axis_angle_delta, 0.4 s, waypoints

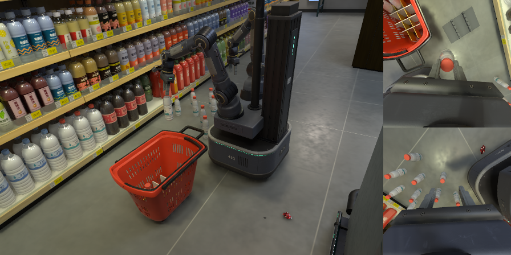R 321 -340 482, 0 -1 -100, -87 50 0, 58. L 412 326 558, 10 19 -98, 90 -44 0, 30. Base. Camera -654 1373 1198, 55 -65 -52, -79 -61 -8

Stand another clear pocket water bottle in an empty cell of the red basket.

right rotation: -0.15 -0.99 0.01 0.1
left position: -9.1 11.7 3.9; rotation: -0.01 0.01 1.00 20.3; gripper: 2.4
base: 0.0 0.0 0.0
